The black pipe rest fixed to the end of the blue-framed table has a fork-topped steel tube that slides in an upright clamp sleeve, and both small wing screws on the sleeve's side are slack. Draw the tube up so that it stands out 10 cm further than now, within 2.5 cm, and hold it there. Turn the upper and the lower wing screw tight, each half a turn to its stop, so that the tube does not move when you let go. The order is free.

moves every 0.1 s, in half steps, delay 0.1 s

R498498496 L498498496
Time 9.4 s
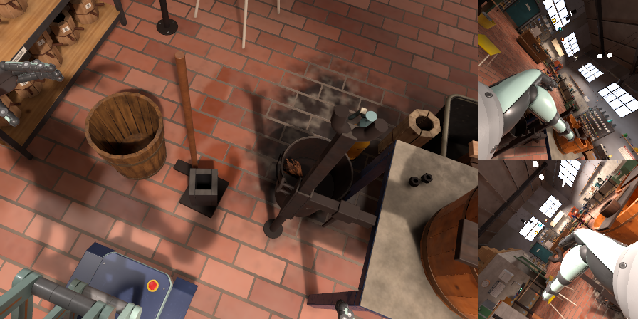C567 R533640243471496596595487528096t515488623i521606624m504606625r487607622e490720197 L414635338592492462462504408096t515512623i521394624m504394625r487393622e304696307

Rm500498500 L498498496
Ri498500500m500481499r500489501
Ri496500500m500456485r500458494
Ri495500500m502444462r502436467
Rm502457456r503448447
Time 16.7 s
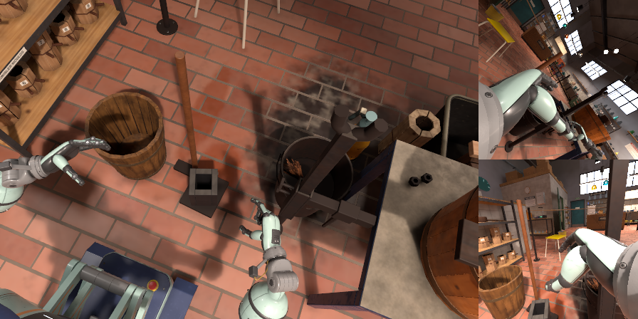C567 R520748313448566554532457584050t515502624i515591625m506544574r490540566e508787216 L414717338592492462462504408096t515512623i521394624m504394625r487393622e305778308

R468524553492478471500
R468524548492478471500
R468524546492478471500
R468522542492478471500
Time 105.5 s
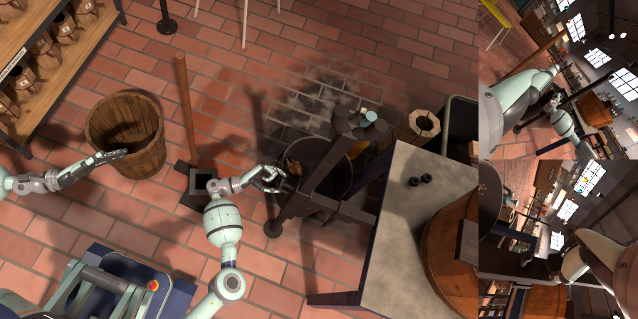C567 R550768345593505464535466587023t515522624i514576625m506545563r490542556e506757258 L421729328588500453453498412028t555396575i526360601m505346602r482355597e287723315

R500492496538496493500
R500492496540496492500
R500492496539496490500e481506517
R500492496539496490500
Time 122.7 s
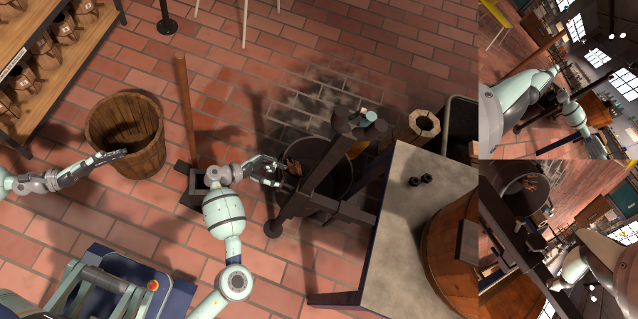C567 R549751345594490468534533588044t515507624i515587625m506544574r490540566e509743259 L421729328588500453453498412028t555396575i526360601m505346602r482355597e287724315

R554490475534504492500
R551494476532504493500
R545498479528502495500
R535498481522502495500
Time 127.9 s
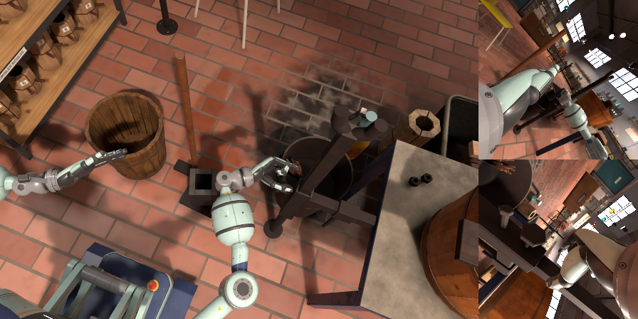C567 R555749343593493464536514592043t516507625i515588625m507544573r490541565e513744255 L421729328588500453453498412028t555396575i526360601m505346602r482355597e287723315

R460542513474500505500
R471550508474498505500
R485554500476498504500
R495552498480498504500
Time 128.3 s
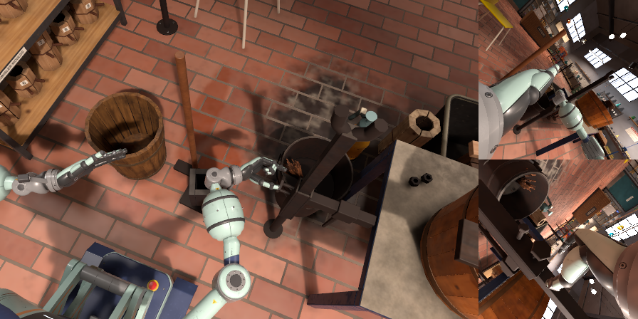C567 R548758346594489467535532588043t515507624i515586625m507544574r490541566e508746260 L421729328588500453453498412028t555396575i526360601m505346602r482355597e287723315

R502544495482500503500
R506536493486500504500
R509520492492498501500
R513506490
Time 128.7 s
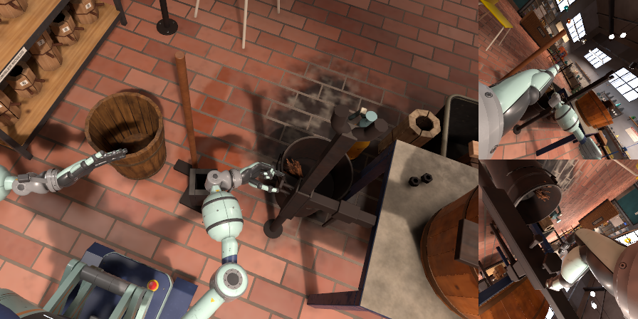C567 R549768346594487469534543584043t515507624i515586625m507544574r490541566e506750260 L421729328588500453453498412028t555396575i526360601m505346602r482355597e287723315

R509498492500500500500
hold
hold
Rt500501500i500498500
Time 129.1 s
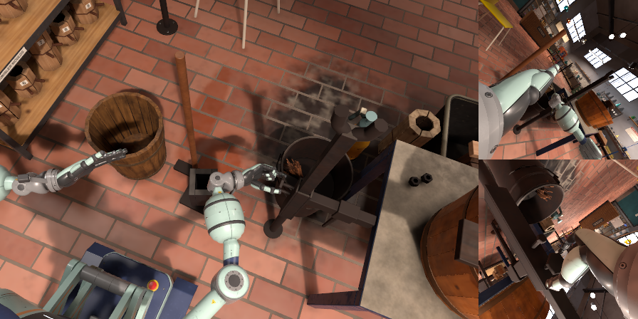C567 R550768345594487469534543584043t515507624i515586625m507544574r490541566e507750259 L421729328588500453453498412028t555396575i526360601m505346602r482355597e287723315

Rt500504500i500494500
hold
Rt500504500i500495500
Rt500504500i500495500
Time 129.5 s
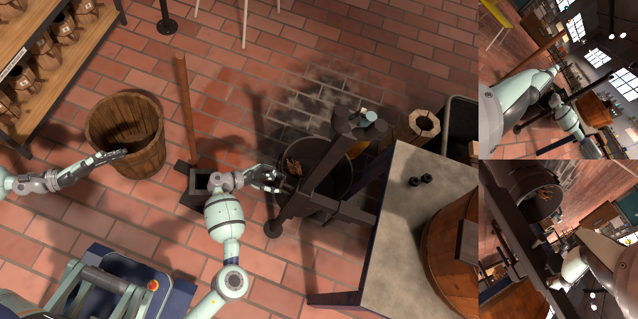C567 R550768345594487469534543584037t515510624i515581625m507544574r490541566e507750259 L421729328588500453453498412028t555396575i526360601m505346602r482355597e287723315

Ri500495500
Rt500503500i500499500
Rt500504500i500501500
Rt500504500
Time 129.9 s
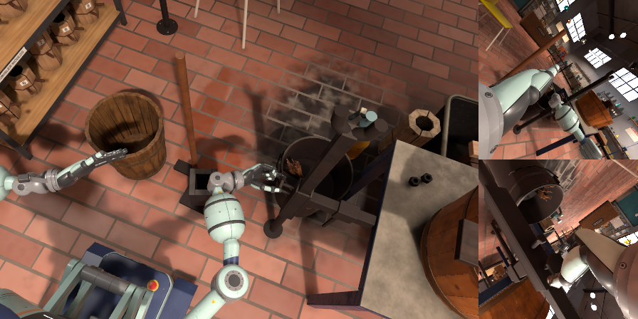C567 R550768345594487469534543584032t515514624i515579625m507544574r490541566e507750259 L421729328588500453453498412028t555396575i526360601m505346602r482355597e287723315

Rt500504500
Rt500504500
Rt500504500
Rt500504500
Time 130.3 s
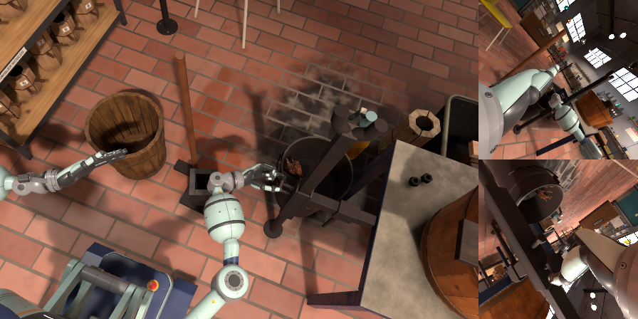C567 R550768345594487469534543584028t515519625i515580625m507544574r490541566e507750259 L421729328588500453453498412028t555396575i526360601m505346602r482355597e287723315

Rt500504500
Rt499500500
Rt500510498i501489499m500500499r500500499
Rt501521494i502477496m500500497r500500497
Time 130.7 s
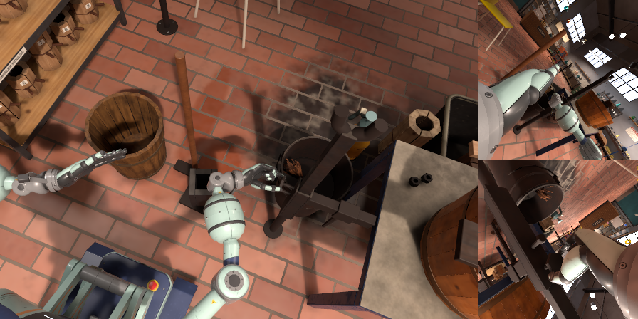C567 R550768345594487469534543584026t515521625i515580625m507544574r490541566e507750259 L421729328588500453453498412028t555396575i526360601m505346602r482355597e287723315

Rt503531490i504469492
R499496498502500499500i503470492m500500497r500500497
R499496498516502497500t503531490i503469491m500500497r500500497
R499496498530504494500m500500497e486506513
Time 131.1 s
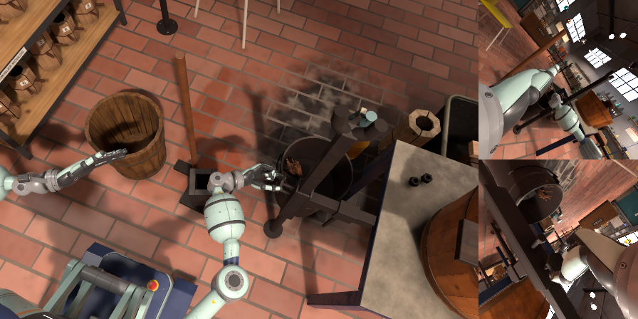C567 R550768345594487469534542584022t515523624i516577625m507544571r490541562e507750259 L421729328588500453453498412028t555396575i526360601m505346602r482355597e287723315

R499496498538504493500m500500497r500500497
R499494498540504492500m500500497r500501497
R499494498540502492500
R499494498538502493500m500500497r500501497
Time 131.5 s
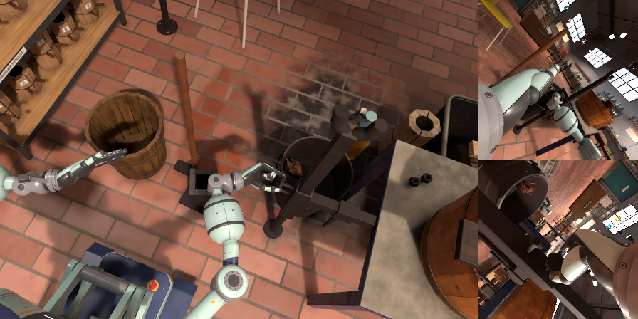C567 R550768345593492464537517591023t515523624i515577625m507544567r490541559e507751259 L421729328588500453453498412028t555396575i526360601m505346602r482355597e287723315

R499494498539500494500
R499494498541500494500m500500497r500501498
R501494497540500492500
R501494497535500491500
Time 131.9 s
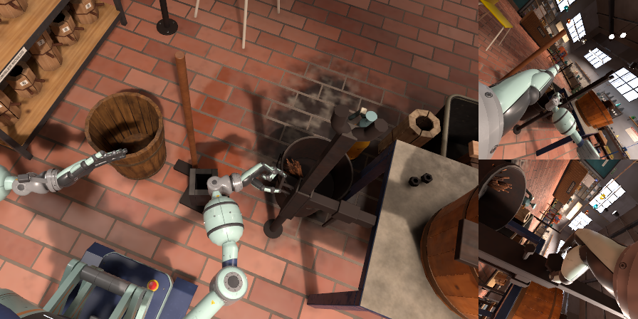C567 R550768345593500462537489592023t515522624i515576625m507544564r490542556e507754259 L421729328588500453453498412028t555396575i526360601m505346602r482355597e287723315

R499494498524500494500i504471492m500501499r500501500
hold
R501494497
hold
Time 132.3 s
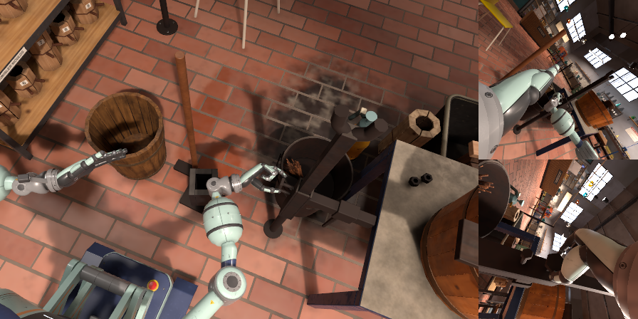C567 R550768345593503463537476590023t515522624i516576625m507545563r490543556e506756259 L421729328588500453453498412028t555396575i526360601m505346602r482355597e287723315

Rt502525493i501478495
Rt501509498i500492499
Rt500499500i500501500
hold
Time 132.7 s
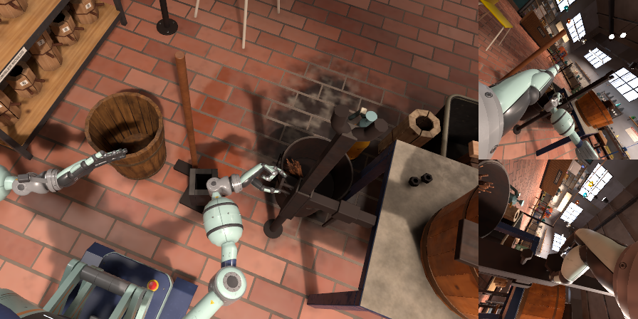C567 R550768345593502463537476590025t515521624i516576625m507545563r490543556e506756259 L421729328588500453453498412028t555396575i526360601m505346602r482355597e287723315

hold
Rt500501500i500501500
Rt500498500i500503500
Rt500493499i500508500m500499503r500499503
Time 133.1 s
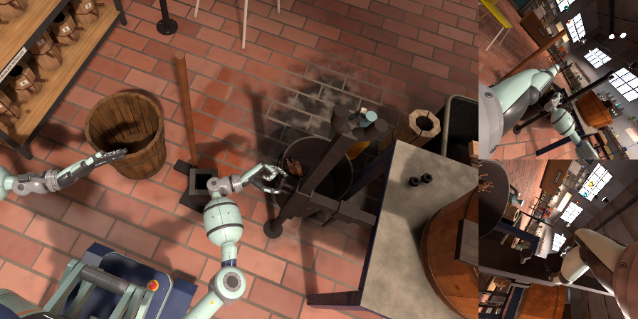C567 R550767345593502463537476590028t515519625i516578625m507545563r490543556e506756259 L421729328588500453453498412028t555396575i526360601m505346602r482355597e287723315

Rt500487499i500510500m500499507r500497506
Rt500487499i499511500m500499509r500497507
Rt500489500i499511500r500498506
Rt500490500i499511500m500500505r500500504
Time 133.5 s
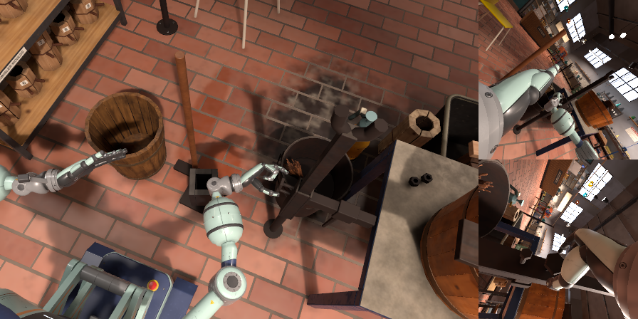C567 R550767345593502463537476590045t515506624i516590625m507543570r490540562e506756259 L421729328588500453453498412028t555396575i526360601m505346602r482355597e287723315

Rt500492500i500508500r500500503
Rt500495500i500503500
Ri500499500
Ri500498500
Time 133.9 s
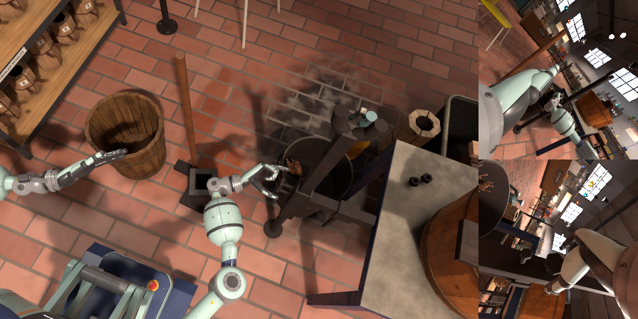C567 R550767345593502463537476590059t515497624i515599625m507543574r490540566e506756259 L421729328588500453453498412028t555396575i526360601m505346602r482355597e287723315

R497498497i500498500
R491498499
R482496503
R472494510
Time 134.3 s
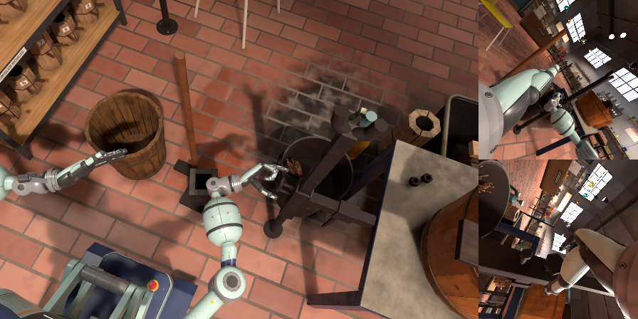C567 R549768345593502463537476590058t515497624i515596625m507543574r490540566e506756259 L421729328588500453453498412028t555396575i526360601m505346602r482355597e287723315

R464490513503498501500
R466484512506496504500
R467480510513496510500
R462472512520494516500e487490516
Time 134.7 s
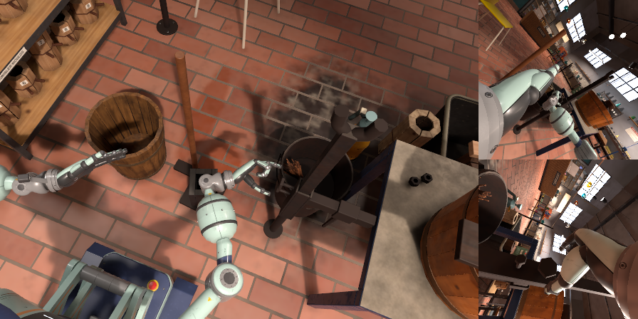C567 R543766348593505465536474590058t515497624i515596625m507543574r490540566e503756261 L421729328588500453453498412028t555396575i526360601m505346602r482355597e287723315

R455466517526490520500
R453458518528488521500
R453454513528490521500
R456448510530492520500
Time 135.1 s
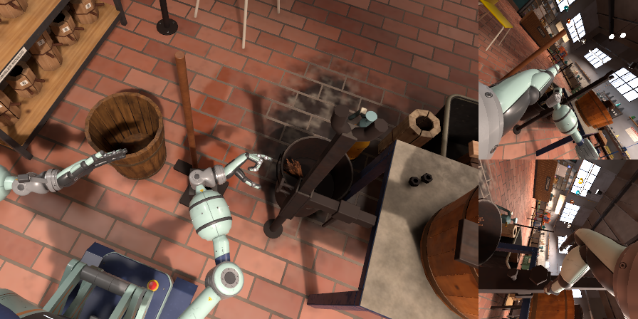C567 R534759352593524474534463587058t515497624i515596625m507543574r490540566e504754262 L421729328588500453453498412028t555396575i526360601m505346602r482355597e287723315

R460446508530492520500
R466446506530490520500
R468444503530492520500
R471442497532494519500e499486507
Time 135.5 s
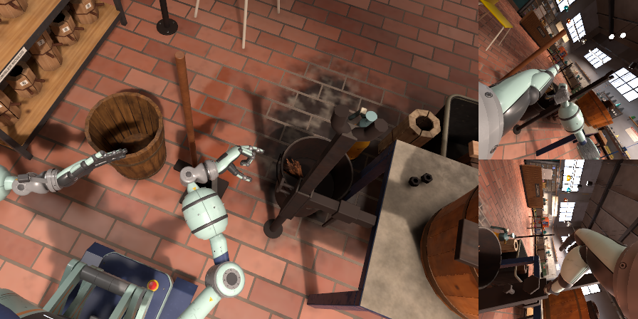C567 R526749354590542488534451580058t515497624i515596625m507543574r490540566e504752262 L421729328588500453453498412028t555396575i526360601m505346602r482355597e287724315

R474438496532494519500
R479436492532494519500
R481438491532494519500
R484438487532494519500
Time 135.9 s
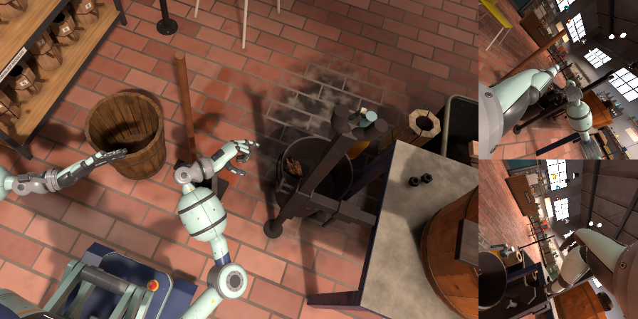C567 R520737354583556503539439569058t515497624i515596625m507543574r490540566e505749262 L421729328588500453453498412028t555396575i526360601m505346602r482355597e287724315

R489436485531496517500
R494436481531496517500
R496436480534496518500
R497438477534498518500e507492495
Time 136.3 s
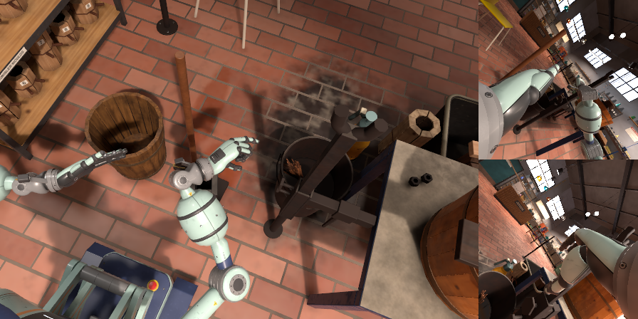C567 R518725351574564520545431556058t515497624i515596625m507543574r490540566e507748261 L421729328588500453453498412028t555396575i526360601m505346602r482355597e287724315

R501440476533498516500
R504438474533500516500
R508440473533500516500
R510440472533500516500
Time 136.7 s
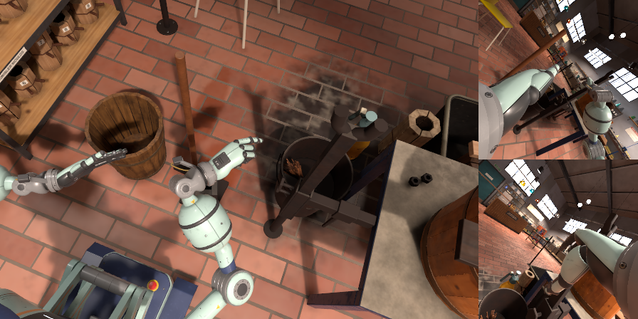C567 R518713347565567537554426539058t515497624i515596625m507543574r490540566e509746259 L421729328588500453453498412028t555396575i526360601m505346602r482355597e287724315

R513442469533500516500
R515444468534500518500
R517446469534500518500
R521448467533502516500
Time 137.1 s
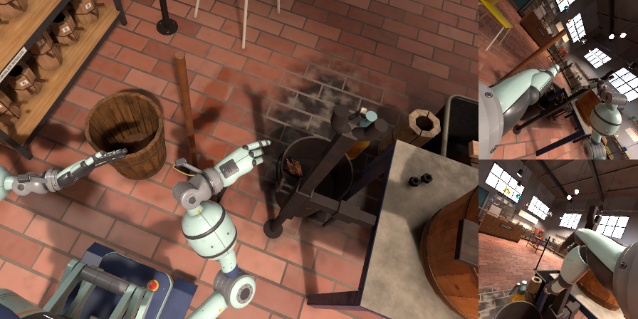C567 R521701342555564553564426522058t515497624i515596625m507543574r490540566e510745258 L421729328588500453453498412028t555396575i526360601m505346602r482355597e287724315

R523450466531502517500e506498493
R525452466531502517500
R528454464534502518500
R531458465534504518500
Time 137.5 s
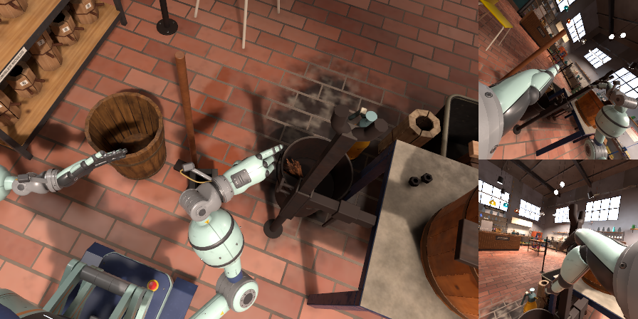C567 R526691336548557567574432505058t515497624i515596625m507543574r490540566e512744256 L421729328588500453453498412028t555396575i526360601m505346602r482355597e287723315

R532458467534504518500
R532458469531504517500
R534462468531504517500
R539464468532504519500
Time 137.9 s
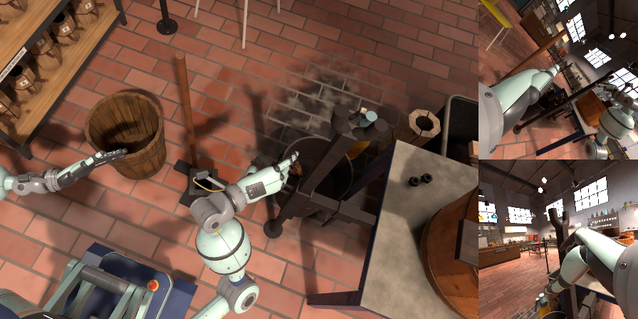C567 R533682330542546578582444489058t515497624i515596625m507543574r490540566e512745255 L421729328588500453453498412028t555396575i526360601m505346602r482355597e287723315

R541468469532504519500e500502500
R543468473532504519500
R546470474532506519500
R546472476533506521500
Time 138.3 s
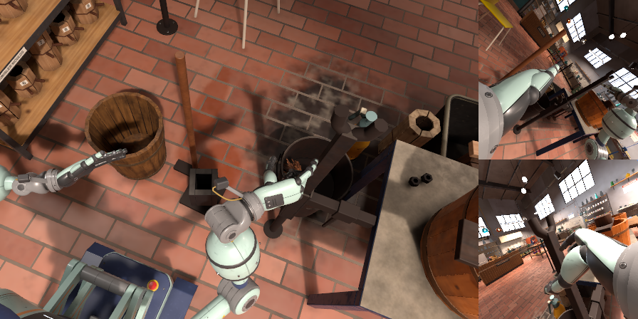C567 R541675324538533586589460476058t515497624i515596625m507543574r490540566e513744255 L421729328588500453453498412028t555396575i526360601m505346602r482355597e287724315

R547476478531506522500
R550480479531504522500
R551482483530504520500e496496506
R548486486528506519500
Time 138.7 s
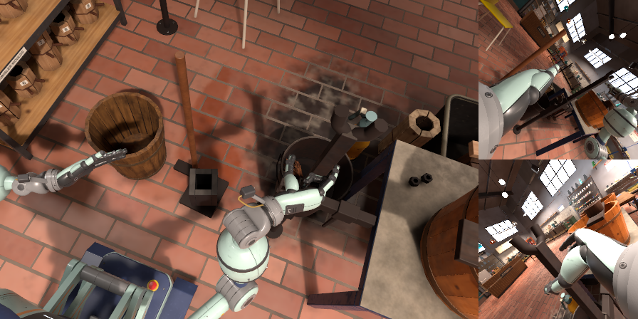C567 R552670321536520591593481467058t515497624i515596625m507543574r490540566e512744256 L421729328588500453453498412028t555396575i526360601m505346602r482355597e287724315

R545488488525506518500
R534492492519504514500
R524494494513502510500
R512496497
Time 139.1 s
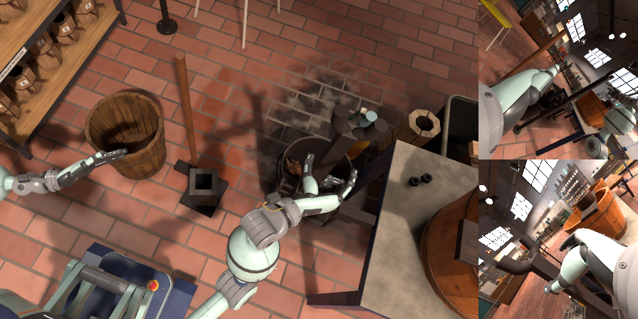C567 R561667319537510592593498463058t515497624i515596625m507543574r490540566e511742257 L421729328588500453453498412028t555396575i526360601m505346602r482355597e287723315

hold
hold
hold
Ri500501500m500500501
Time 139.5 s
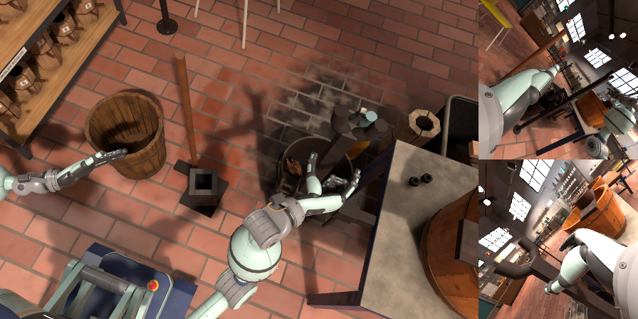C567 R562667319537509592593500463058t515497624i515596625m507543574r490540566e511742258 L421729328588500453453498412028t555396575i526360601m505346602r482355597e287723315

Rt500498500i501503500m499501512r500499505
Rt500495500i504506500m498511533r499502527
Rt500492499i505508499m498540547r498529551
Rt500493499i505506499m498559538r498557550
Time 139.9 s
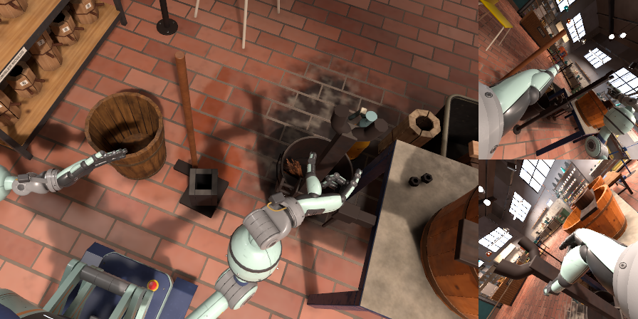C567 R562667319537509592593499463066t515493624i517601625m505547597r490538582e511742258 L421729328588500453453498412028t555396575i526360601m505346602r482355597e287723315

Rm499552518r499558529
Rm500525503r500535507
Rm500510499r500517498
Rr499510498
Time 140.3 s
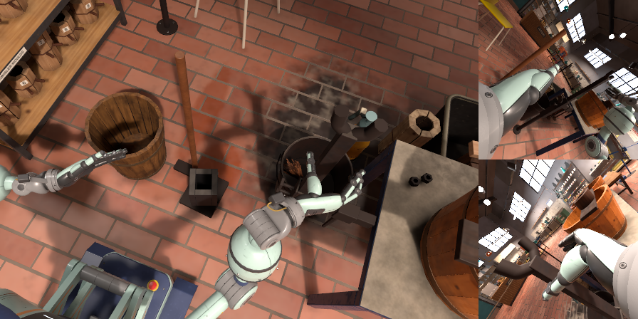C567 R562667319537509592593499463096t515488623i521606624m504603625r488598623e511742258 L421729328588500453453498412028t555396575i526360601m505346602r482355597e287723315

hold
hold
R506498515501500502500t500508501i500497501m500496500r500496500
R514496533t500509501i500495501m500494500
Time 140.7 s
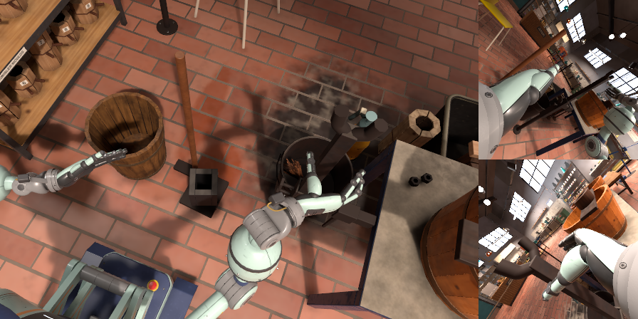C567 R562667319537509592593499463096t515488623i521606624m504606625r487606622e511742258 L421729328588500453453498412028t555396575i526360601m505346602r482355597e287723315

R518496549t500508501r500495500
R522494552t500506500i500495500m500494500r500495500
R522496552t500506500i500495500m500494500r500495500
R520494548t500506500i500495500m500494500r500495500
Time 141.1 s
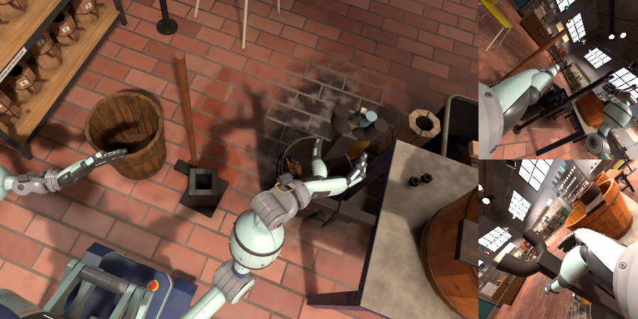C567 R566666330537509592593500463085t515499624i521599625m504599625r487599622e509738261 L421729328588500453453498412028t555396575i526360601m505346602r482355597e287723315

R516494543t500506500i500495500m500494500r500495500e488474514
R513494536t500507500i500495500m500494500r500495500
R512494523t500507500i500495500m500495500r500495500
R507496517i500495500m500495500r500495500
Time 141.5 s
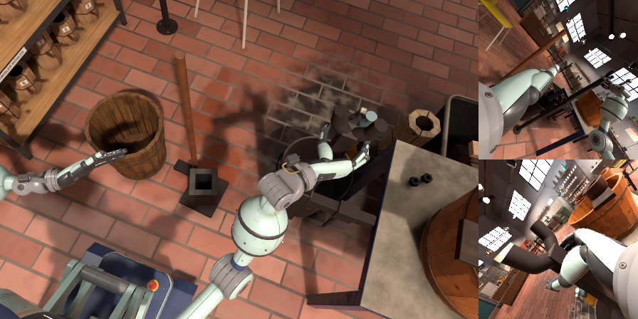C567 R569665339537509592593500463070t515506624i521592625m504591625r487593622e507732264 L421729328588500453453498412028t555396575i526360601m505346602r482355597e287723315

R504494509t500505500i500495500m500495500r500495500
R502494504t500504500i500495500m500495500r500495500
R500494500t500504500i500495500m500495500r500495500
Rt500504500i500495500m500495500r500495500
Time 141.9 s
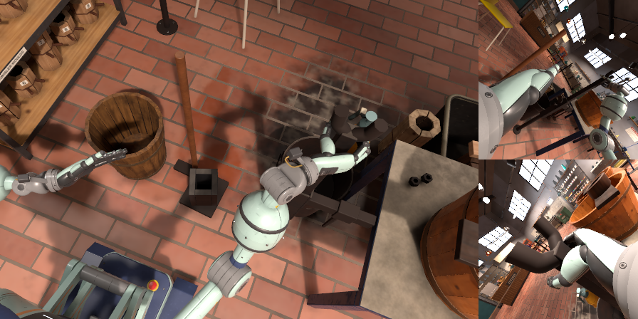C567 R571664342537509592593500463058t515512624i521586625m504585625r487587622e506730265 L421729328588500453453498412028t555396575i526360601m505346602r482355597e287723315

R498496496t500504500i500495500m500495500r500495500
R498496496i500495500m500495500r500495500
R498494496t500503500i500495500m500495500r500495500
Rt500503500i500495500m500495500r500495500
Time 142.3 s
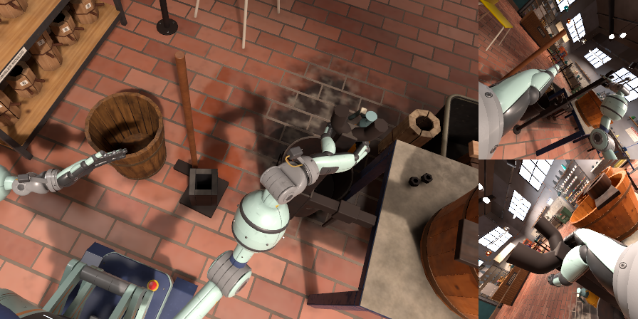C567 R571664342537509592593500463048t515516624i521580625m504579625r487581622e506729265 L421729328588500453453498412028t555396575i526360601m505346602r482355597e287723315

R498496496t500503500i500495500m500495500r500495500
R498496496t500503500i500495500m500495500r500495500
Rt500503500i500495500m500496500r500495500
R497496497t500503500i500501500m500496500r500495500
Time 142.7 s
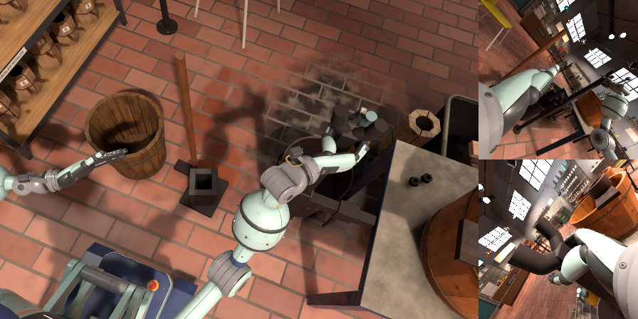C567 R571663341537509592593500463039t515519624i521574625m504573625r487575622e506729265 L421729328588500453453498412028t555396575i526360601m505346602r482355597e287723315

R497494497t500504500i500501500m500496500r500499500
Rt500504500m500496500
Rt500504500m500496500r500501500
Rt500504500m500496500
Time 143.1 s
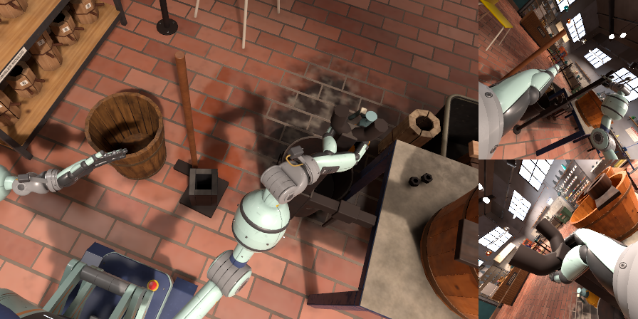C567 R571663342537509592593500463033t515523624i521575625m504568625r487574622e506728265 L421729328588500453453498412028t555396575i526360601m505346602r482355597e287723315

Rt500504500m500498500
Rt500504500m500501500
Rt500504500
R497496497t500499500m500499500r500499500
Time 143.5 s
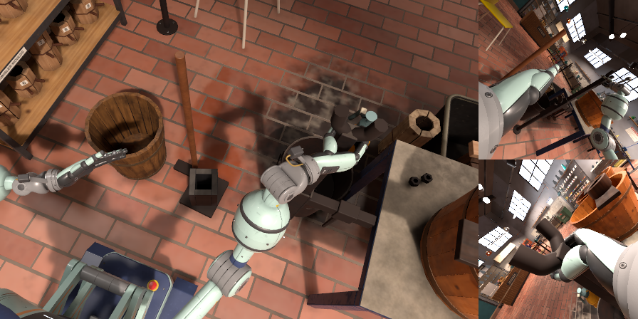C567 R571663342537509592593500463029t515527624i521575625m504568625r487575622e506728265 L421729328588500453453498412028t555396575i526360601m505346602r482355597e287723315

R498490496t501512496i500491498m500494498r500497499
R498484496t503526490i500483496m500490496r500495499
R496480495t504535484i500479494m500488495r501494499
R495476493t505533486i501483496m500491497r501494499
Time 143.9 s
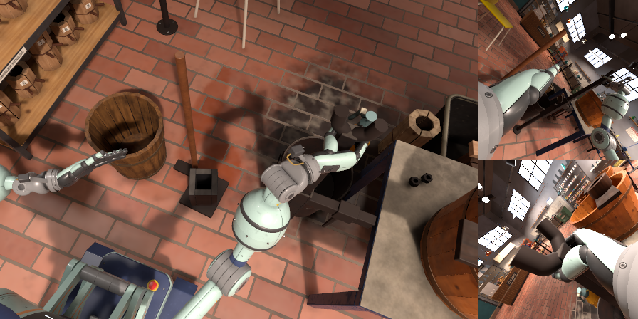C567 R571663342537509592593501463021t514531623i520570624m504563624r487572621e506727265 L422729328588500453453498412028t555396575i526360601m505346602r482355597e287723315

R494472492m501493498r500494499
R495468489
hold
hold
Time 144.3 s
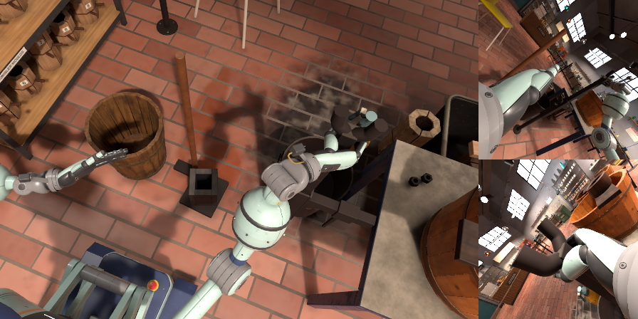C567 R571662342537509592593502463017t512532623i519568623m505560623r487570621e505726266 L422729328588500453453498412028t555396575i526360601m505346602r482355597e287723315

hold
R495466489
R495464489
R493462490
